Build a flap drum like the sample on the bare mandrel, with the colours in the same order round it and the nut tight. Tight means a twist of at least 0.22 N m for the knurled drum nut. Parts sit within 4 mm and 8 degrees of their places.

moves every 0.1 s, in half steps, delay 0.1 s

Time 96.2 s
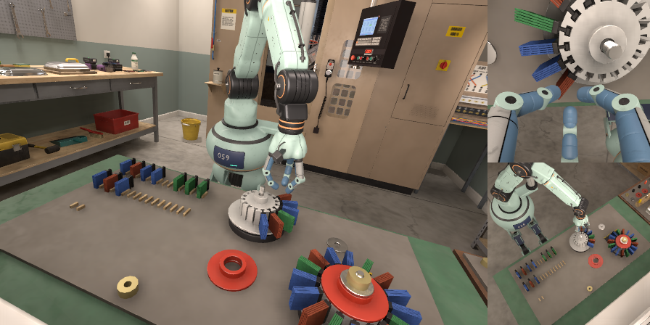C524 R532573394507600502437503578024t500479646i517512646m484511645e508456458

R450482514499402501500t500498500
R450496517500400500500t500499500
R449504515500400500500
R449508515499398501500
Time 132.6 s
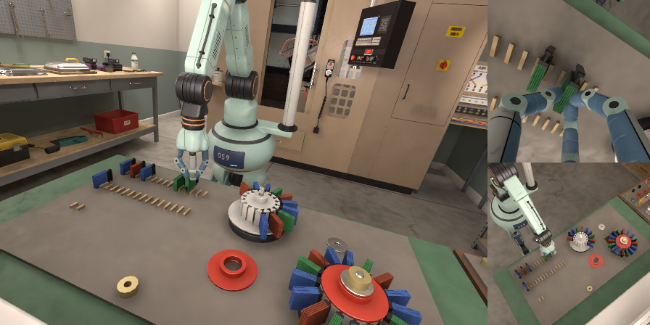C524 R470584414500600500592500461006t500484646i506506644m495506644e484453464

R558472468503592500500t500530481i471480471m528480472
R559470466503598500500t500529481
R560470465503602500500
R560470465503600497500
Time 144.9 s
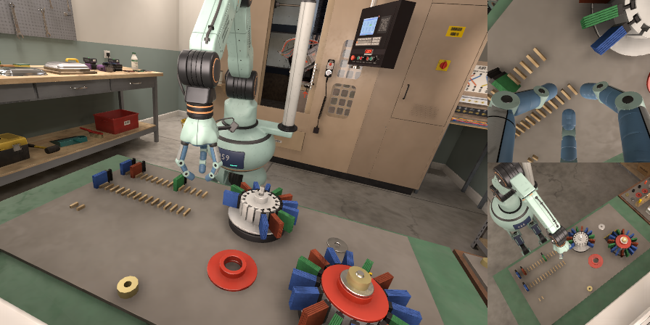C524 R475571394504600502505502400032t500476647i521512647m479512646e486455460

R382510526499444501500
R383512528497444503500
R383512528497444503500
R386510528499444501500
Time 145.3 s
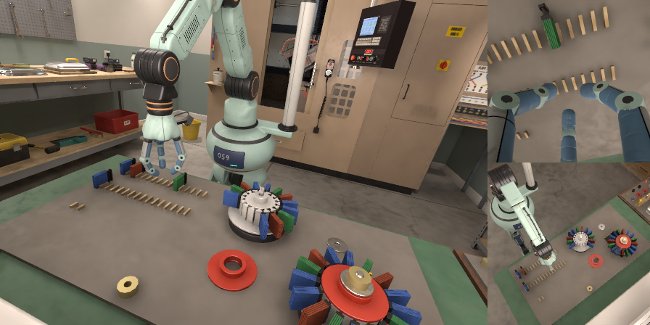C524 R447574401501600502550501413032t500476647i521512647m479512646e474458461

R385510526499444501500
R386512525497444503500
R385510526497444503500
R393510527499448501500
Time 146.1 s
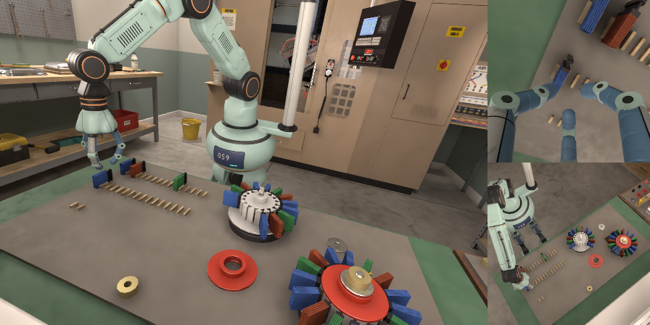C524 R405578411500600500594500465032t500476647i521512647m479512646e455467462

hold
hold
hold
R500518500
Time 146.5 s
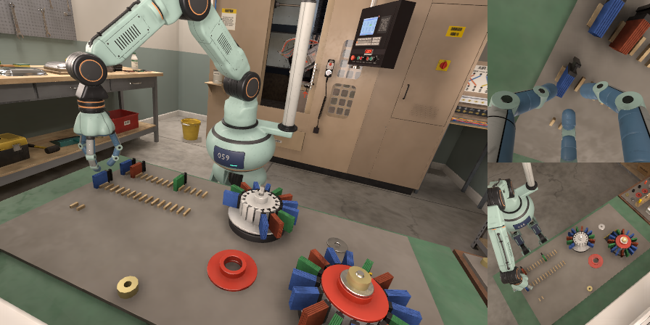C524 R405580411500600500594500467032t500476647i521512647m479512646e454468462

R497538500500502500500t500505500i496498500m504498500
R497542500
R499532499t500505500i496497500
R500518500t500505500i495497500m504498500
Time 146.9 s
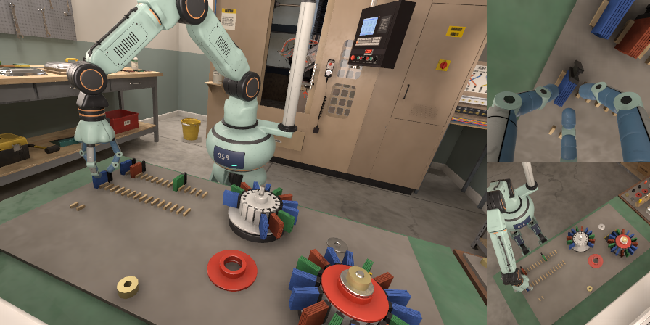C524 R404587411500600500594500466025t500480647i518511647m482510646e452472460

Rt500505500m504498500
Rt500505500i495498500m504498500
Rt500500499i499500500m504497500
Rt500499499m504497500
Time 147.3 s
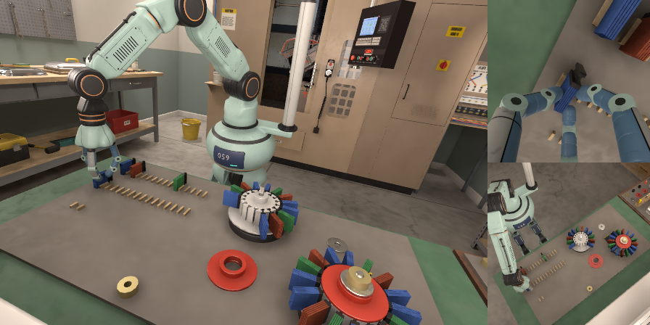C524 R404588411500600500594500466018t500484647i514509647m485509647e452472460

Rm505496499
R500498500t500508497i491494495m508495496
R500484500t500521490i477486485m520488486
R506468497500502500500t500530482i467480473m530482474
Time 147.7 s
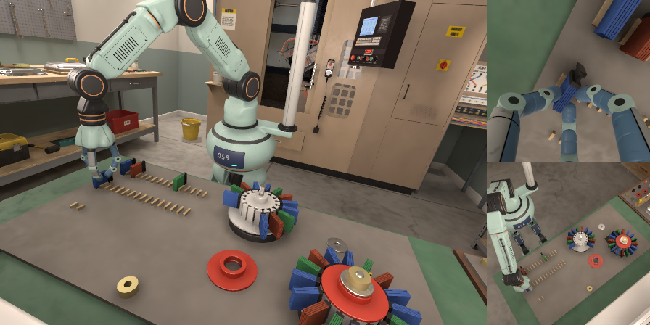C524 R404588411500600500594500466012t500483646i511508646m490507646e452471460

R540468487501514501500t500530480i470480472m529480471
R580476477503528500500t500530480i474480475m527480473
R601478468503534500500i473480474m528480473
R610478465503536500500t500529481
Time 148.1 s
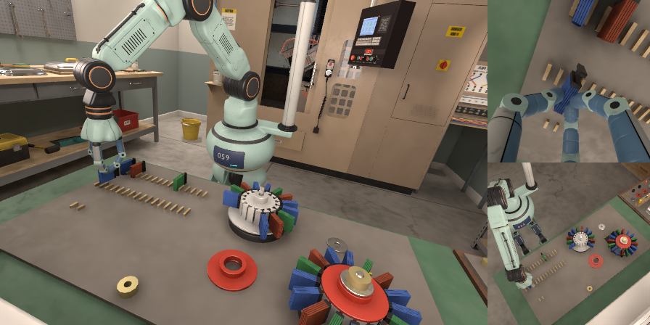C524 R412582408499600500590501456005t500485646i505507643m495507644e458467460

R609480466503536500500
R606480466501538499500
R607478465501538499500
R609478466501536499500
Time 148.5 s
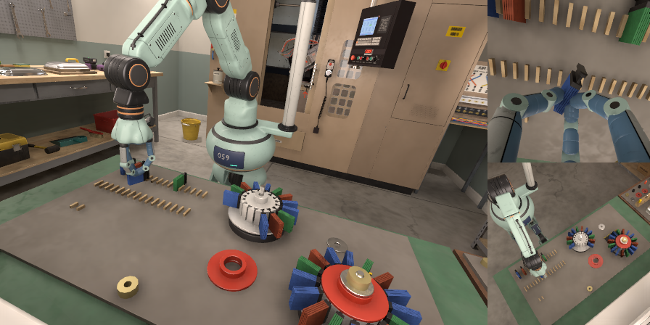C524 R436578401499600502575502433005t500485646i505507643m495507644e470461459

R607480468501536499500
R607480465501538499500
R609480464501538499500
R609480466501538499500
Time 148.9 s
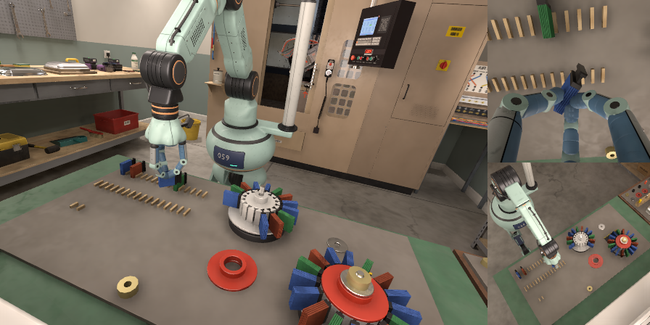C524 R460573393500600503553502415005t500485646i505507643m495507644e481459458

R607482468501538499500
R606484466501536499500
R601490468501534499500
R594496472500532497500
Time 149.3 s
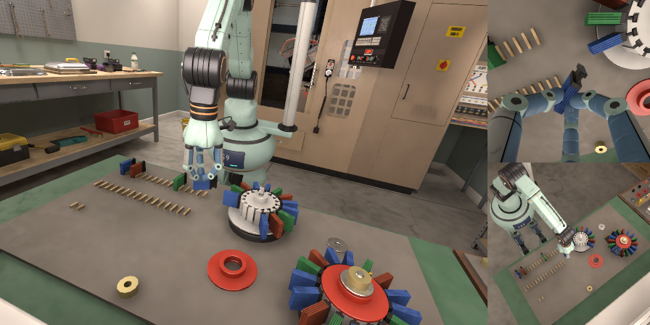C524 R486569385501600504525504403005t500485646i505507643m495507644e492459455

R566500479500524497500
R536502488501512499500
R516502493500506500500
R504500499499502499500
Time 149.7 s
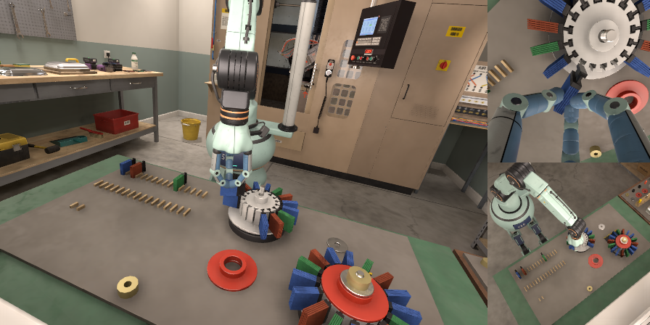C524 R498569381502600505511504401005t500485646i505507643m495507644e496461452

hold
hold
R500504500500496503500
R500508500498492504500
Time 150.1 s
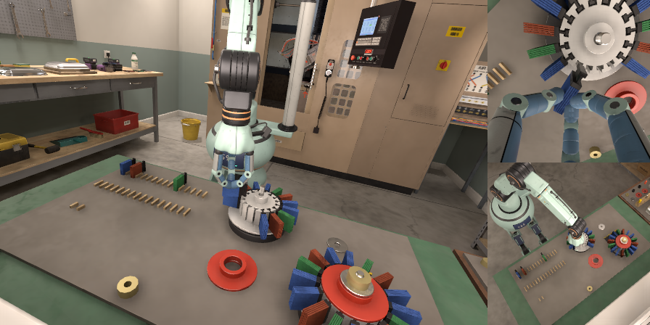C524 R499569381503600504510504401005t500485646i505507643m495507644e496461453

R501508501
R501506501
R500512500
R500516500
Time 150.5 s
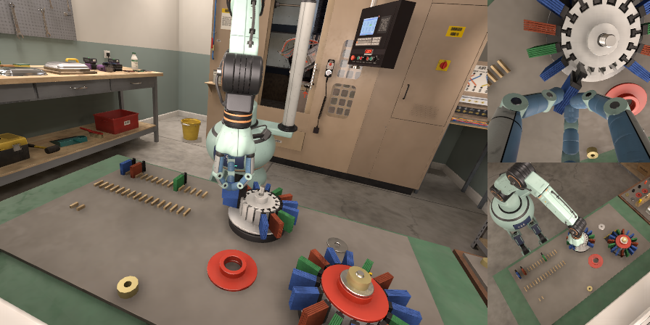C524 R499571381501600503513503401005t500485646i505507643m495507644e496461452

hold
R500504500501500501500
hold
hold
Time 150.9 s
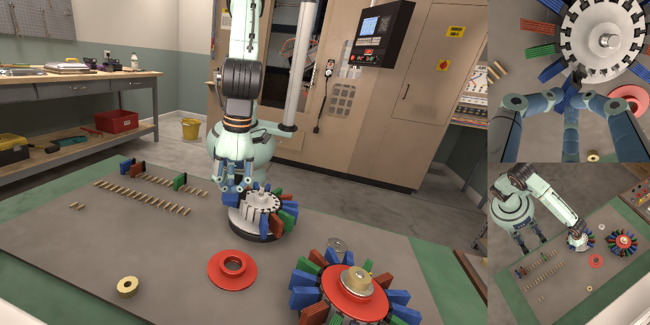C524 R499573381500600504513504401005t500485646i505507643m494507644e497462451

R500514500499502499500
R499526501
R499532501501502499500
R500532500t500523487i479484482m522484481
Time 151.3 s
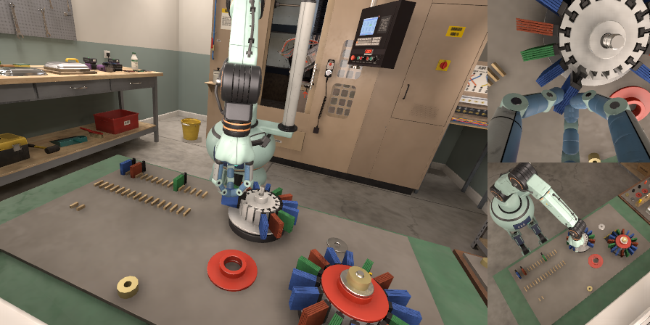C524 R499576381501600504512503401005t500485646i505507643m495507644e496464449

R500524500t500508496i492494495m508494495
R500514500t500499500i501500500m499500500
R500506500t500497500i503502500m497501500
Rt500496500i503502500m497502500
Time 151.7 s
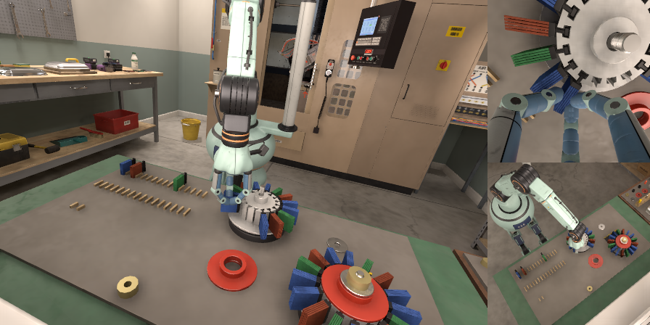C524 R499581381501600504512504401009t500483646i506508644m493508645e496466448

hold
hold
Rt500501500i505501501m495501501
Rt500500501i507501502m494501501
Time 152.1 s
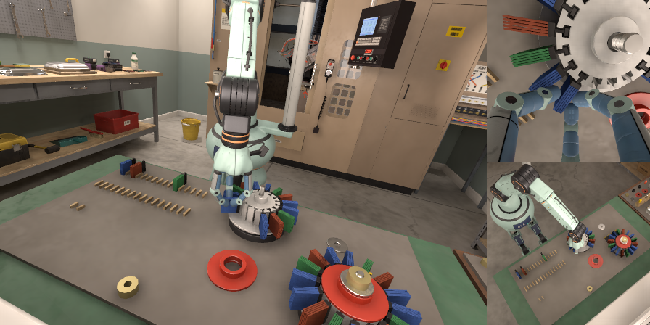C524 R499581381501600504512504401014t500480646i508509644m491509644e496466448

R500496500i507501502m493501501
R500476500t500499500i506500502m495501501
R496454501t500496499i507502501m494502501
R476446515500490500500t500496500m495502501
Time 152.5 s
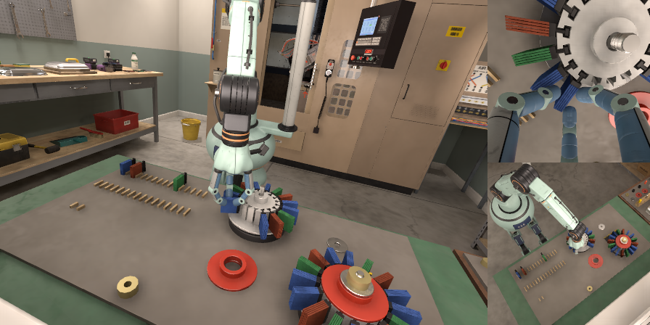C524 R499579381501600504512504401022t500480647i515510646m484510645e496465449

R449454534500478500500
R424474550497470500500
R408496559497462500500t500499500
R402508562500460500500
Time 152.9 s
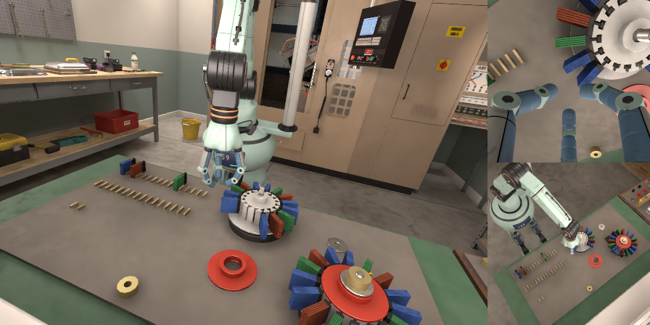C524 R489570388501600503525503403031t500476647i520512646m480512646e492457457

R402512562500460500500
R403512564499458501500
R403512564499458501500
R403512564500460500500
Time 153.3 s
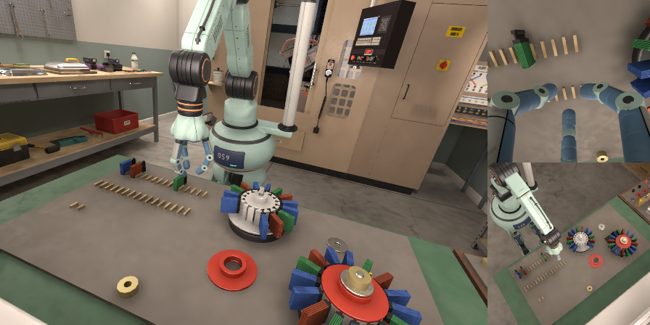C524 R468572401500600502554501416032t500476647i521512646m479512646e484453464

R402512565500460500500
R402510562499460501500
R400512564499458501500
R405512562499458501500
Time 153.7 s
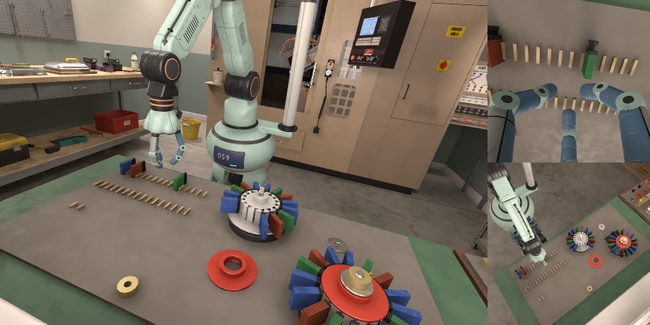C524 R446575415500600501577500436032t500476647i521512646m479512646e476451469

R405512562500460500500
R418514553500466500500
R437516541501474501500
R465516522500484503500
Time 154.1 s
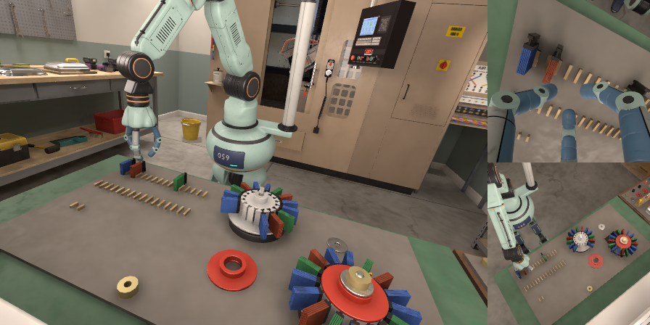C524 R426577429501600500592499460032t500476647i521512646m479512646e467452473

R489512505
R500508500
hold
R500500500
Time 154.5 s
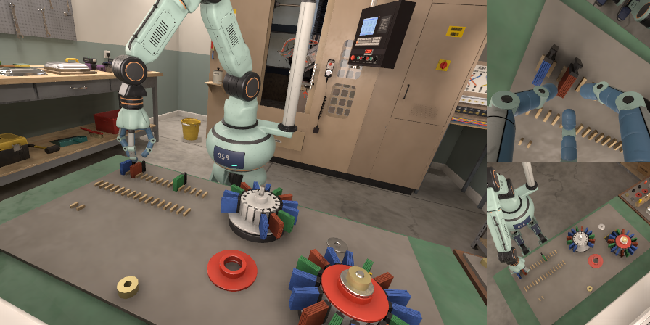C524 R422580431500600500594500467032t500476647i521512646m479512646e464454473

hold
R500502500
R500518500
R500536500t500505500i497498500m504498500
R501540499
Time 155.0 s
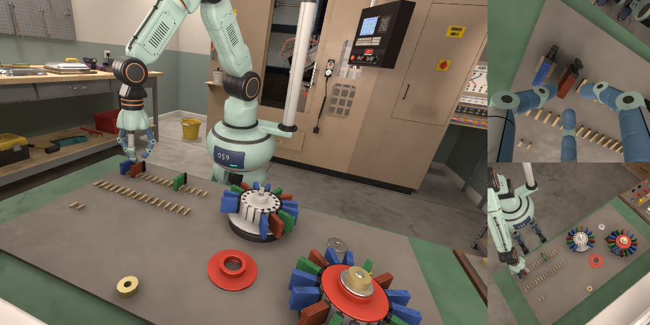C524 R422583431500600500594500467032t500476647i521512646m479512646e463456471

R501532499500502500500t500505500m504497500
R500518500t500505500i497498500m504497500
Rt500505500i497498500m504497500
Rt500505500i497498500m504498500
